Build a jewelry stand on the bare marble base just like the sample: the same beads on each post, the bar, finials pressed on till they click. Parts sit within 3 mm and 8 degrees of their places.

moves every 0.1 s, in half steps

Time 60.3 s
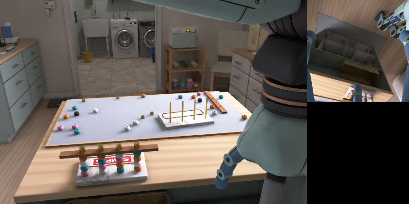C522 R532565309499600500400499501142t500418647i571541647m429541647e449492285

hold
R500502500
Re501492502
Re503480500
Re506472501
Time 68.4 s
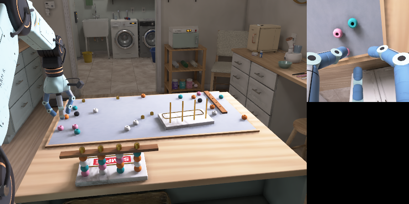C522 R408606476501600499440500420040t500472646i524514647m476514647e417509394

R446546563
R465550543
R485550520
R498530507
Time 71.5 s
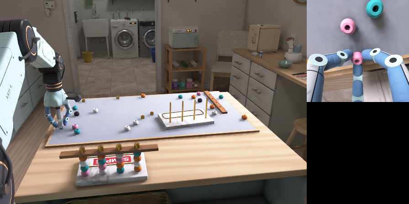C522 R404620483500600500440500420018t500482646i514508646m486508647e414526403

R500422500
R500406500498500501500
R500400500
R500402500
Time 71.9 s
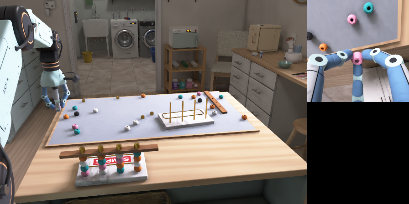C522 R404599483500600500440500420018t500482646i514508646m486508647e415519400

R500416497
R500436500
R500464500
R500490500
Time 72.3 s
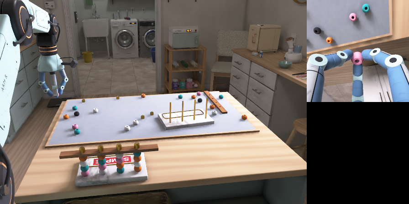C522 R404587483500600500440500420018t500482646i514508646m486508647e416515398

R500500500
hold
hold
B497497498
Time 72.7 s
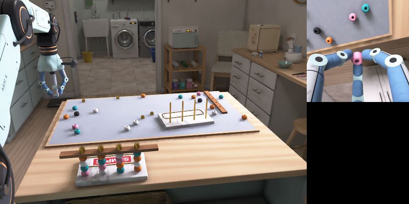C522 R404588483500600500440499420018t500482646i514508646m486508647e416515398

B493492495
B489487492
B485481489
B481477486
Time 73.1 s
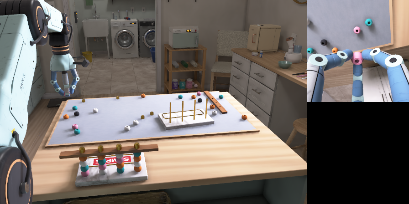C522 R417588486500600500438500422018t500482646i514508646m486508647e424515400

B477473484
B474469482
B472467480
B471466479
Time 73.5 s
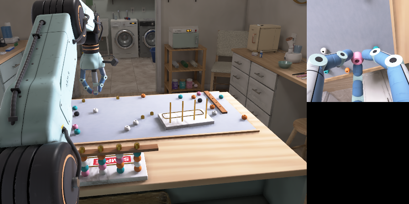C522 R444588490500600499433499425018t500482646i514508646m486508647e445515403

B470465479
B471465479
B472467480
B474468481
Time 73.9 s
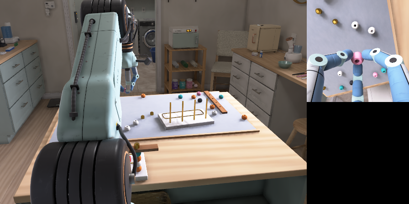C522 R474588493499600500429499430018t500482646i514508646m486508647e470515406

R497498500 B476470482
B478474484
B481479487
B486484490
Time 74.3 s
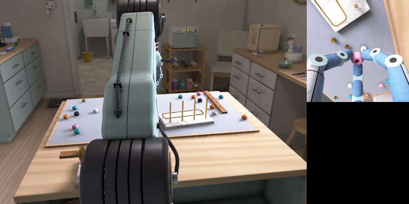C522 R496587494499600500426499433018t500482646i514508646m486508647e489516408

B491488493
B496494497
Ri494498498m507496496
hold
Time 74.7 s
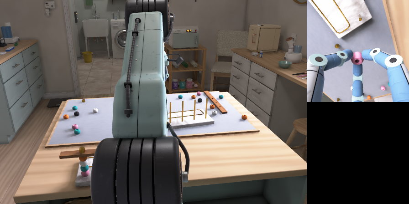C522 R500587494499600500425499434018t500482646i514508647m486508647e494516408

hold
hold
hold
R509502498500516500500
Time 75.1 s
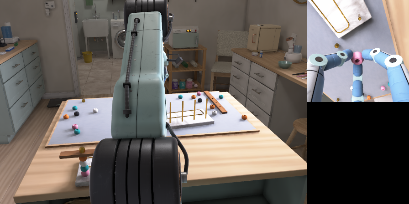C522 R500588494499600500424499435018t500482646i514508647m486508646e494516408

R516504495500532500500
R521504494500538500500
R522504495500538500500
R520504497500538500500
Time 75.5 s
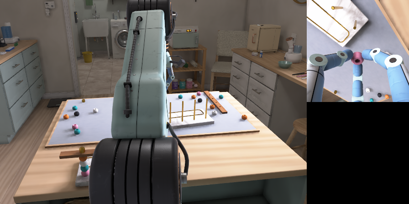C522 R505588493500600500409500459018t500482646i514508647m486508646e496514407

R519506495500538500500
R519506495500536500500
R519504495500536500500
R521504494500538500500
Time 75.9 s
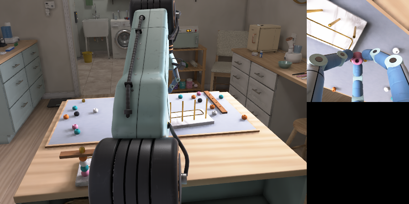C522 R509589492500600500401500486018t500482646i514508647m486508646e498514407

R521506494500538500500
R520506497500538500500
R520504497500538500500
R519504495500536500500
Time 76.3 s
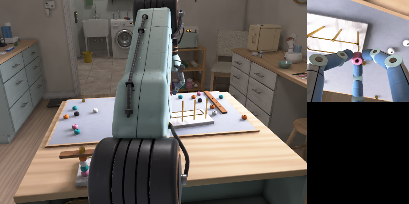C522 R513591491500600500401500515018t500482646i514508647m486508646e500513406

R519504495500534500500
R510502497500520500500
hold
R500500500
hold
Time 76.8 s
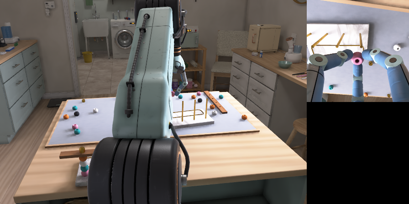C522 R515591490500600500404500528018t500482646i514508647m486508646e501513406

R499502498
R494510492
R488518489
R491520492
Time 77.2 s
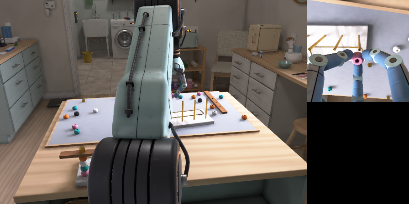C522 R514593489500600500404500527018t500482646i514508647m486508646e500511405

R496518495
R500514500i493497497m507497497
R500512500
R500514500
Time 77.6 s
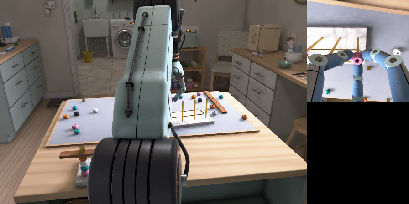C522 R514597488500600500404500527018t500482646i514508647m486508646e500512405

R500516500
R500528500
R500540500
R500544500
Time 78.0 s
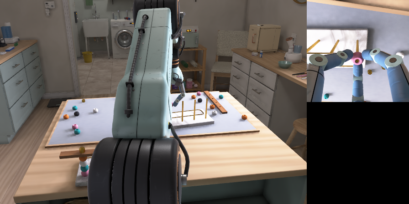C522 R514603488500600500404500527018t500482646i514508647m486508646e500514406

R502544499
R502544499500502500500
R500544500
R499544498500500500500
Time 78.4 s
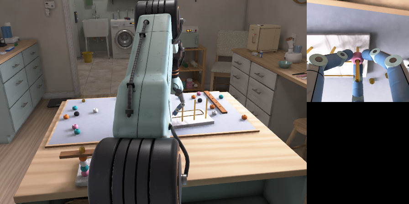C522 R514613488500600500404500528018t500482646i514508647m486508646e500517409

R500542500
R500530500
R500516500
hold
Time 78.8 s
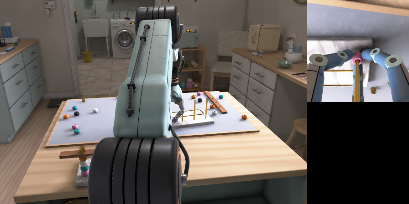C522 R514619488500600500404500528018t500482646i514508647m486508646e501520410

hold
R500500500
hold
Rt500503499i494498498m505498498
Rt500501499i498499499m502499499
Rt500499500i501501500m499501500
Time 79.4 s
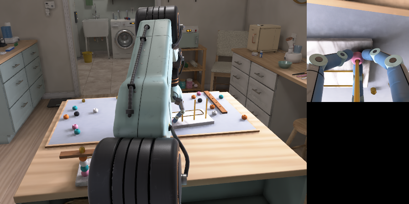C522 R514619488500600500404500528019t500482646i514508647m485509647e501520410

Rt500497500i503502500m497502500
Rt500495500i504503500m496502500
Rt500491501i509505500m491505500
Rt500494501m493504500
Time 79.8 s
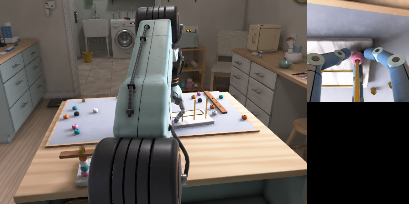C522 R514619488500600500404500528030t500476646i519511647m481511647e501520410

hold
Rt500499500i502501500
hold
R500496500
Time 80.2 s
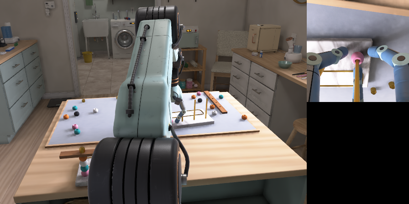C522 R514619488500600500404500528040t500473647i524514647m476514647e501520410

R500472500
R500442500
R499418498
R496404498
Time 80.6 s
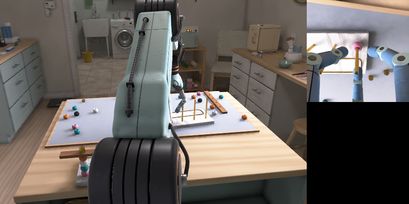C522 R513605488500600500404500528040t500472647i524514647m476514647e500515407

R476404496
R450416491
R422444488
R402472486
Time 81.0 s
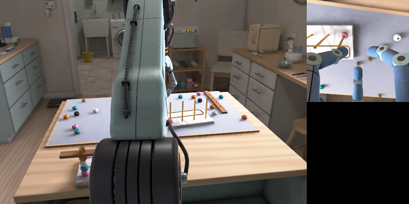C522 R501590486500600500404500528040t500472647i524514647m476514647e495507402

R395494484
R395512484
R405538486
R419560488
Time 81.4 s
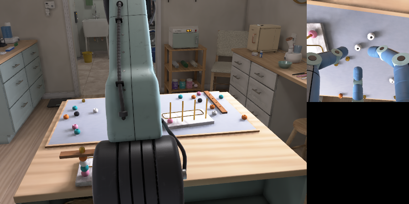C522 R479595483500600500404500528040t500472647i524514647m476514647e484504400

R444578491
R465588495
R482576496
R493558498
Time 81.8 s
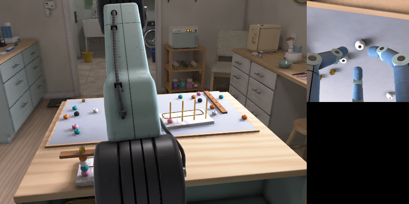C522 R472612481500600500404500528040t500472647i524514647m476514647e480510403

R499530498
R500510500
hold
hold
R498514497
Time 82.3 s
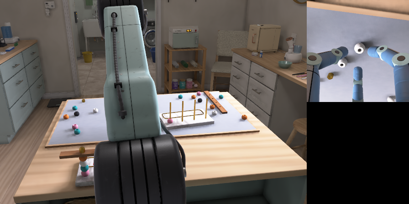C522 R472615481500600500404500528040t500472647i524514647m476514647e480511405

R495530497
R495536497
R499534498
R500524500
